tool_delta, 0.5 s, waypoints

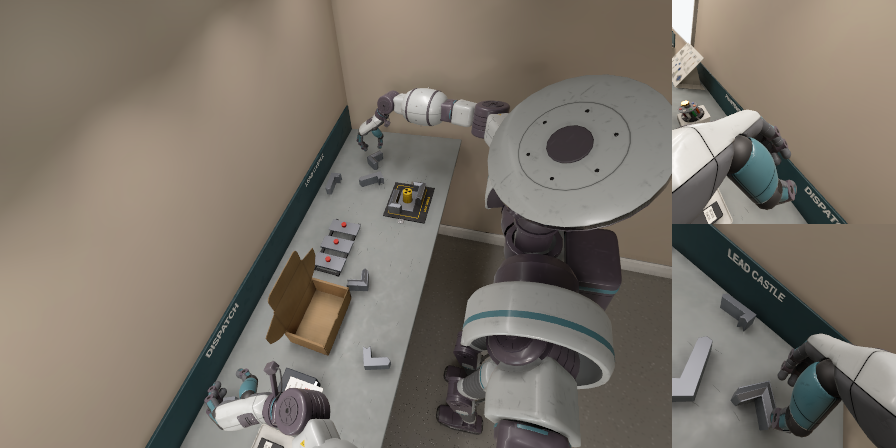R -6 1107 1362, 11 99 1, -97 10 24, 47, tips 21 24 153, 34 92 155, 9 92 154. L -401 840 222, -50 55 66, 80 0 60, 36, tips 21 -30 153, 33 -86 154, 9 -86 154. Base. Camera 1204, -13 77 62, 99 17 0

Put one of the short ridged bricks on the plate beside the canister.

R492509501500500506500t500500500i500500500m500500500 L500500500500500500499t500500500i500500500m500500500 B500500500
